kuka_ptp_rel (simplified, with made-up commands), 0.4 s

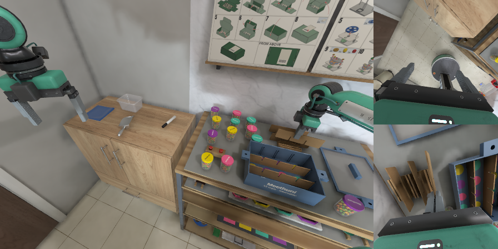R joints 84 78 -84 93 -92 91 -41, 541 -560 120, 0 -1 -100, -84 55 -1, 2. L joints 129 55 -106 110 116 -98 53, 500 284 333, 0 0 -100, 0 -100 0, 110. Torso joints 622. Base. Camera 139 -12 574, 76 -10 -64, -14 -99 0

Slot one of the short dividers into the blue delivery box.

R: PTP_REL {A1 -0.57, A2 5.12, A3 1.56, A4 10.49, A5 0.72, A6 0.86, A7 29.41}
R: GRIP(0.0)
